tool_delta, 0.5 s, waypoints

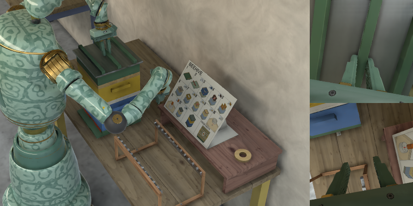R -9 1441 1744, -18 94 29, 86 0 52, 45. L -224 1276 1917, 11 98 -18, -86 0 -52, 17. Base. Camera 1664, 0 64 77, 100 0 0

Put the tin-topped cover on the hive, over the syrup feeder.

R500500500 L500499500500500500525 B500500500
